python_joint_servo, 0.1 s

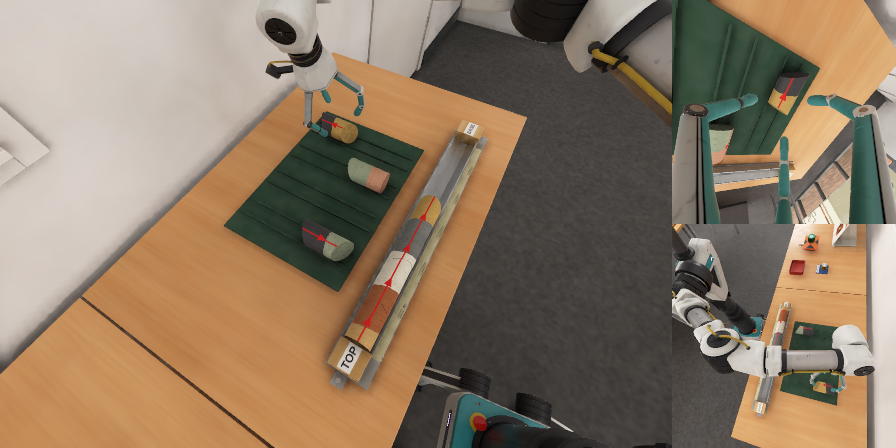R joints 117 42 -123 53 -90 90 -70, 682 -495 91, -10 -40 -91, -20 -89 41, 85, tips 0 -52 200, 41 24 200, -41 24 200. Torso joints 231. Base. Camera 445 49 584, 21 -46 -86, -92 -39 -1
arm.servo_j([2.036, 0.739, -2.140, 0.928, -1.571, 1.578, -1.224])
arm.gripper.move(0.085)
arm.move_thumb(0.000, -0.052, 0.200)
arm.move_index(0.041, 0.024, 0.200)
arm.move_middle(-0.041, 0.024, 0.200)
torso.move(0.231)
base.move(0.000, 0.000, 0.000)

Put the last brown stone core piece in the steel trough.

arm.servo_j([2.029, 0.730, -2.146, 0.913, -1.603, 1.538, -1.302])
arm.gripper.move(0.084)
arm.move_index(0.040, 0.023, 0.200)
arm.move_middle(-0.040, 0.024, 0.200)
